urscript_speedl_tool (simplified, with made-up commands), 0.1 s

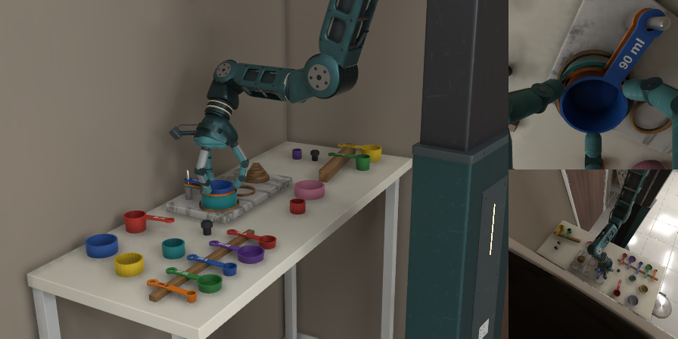R -98 515 1472, 0 100 1, 55 -1 84, 65, tips 0 -41 152, 35 20 152, -36 21 152. Base. Camera 590, -1 31 95, 100 3 0

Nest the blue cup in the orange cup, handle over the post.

speedl(in_tool([0.000, 0.000, 0.000, 0.00, 0.00, 0.00]), a=5)
rq_move(138)
set_thumb([0.000, -0.011, 0.001])
set_index([0.016, 0.016, 0.001])
set_middle([-0.015, 0.016, 0.000])
set_base([0.000, 0.000, 0.00])
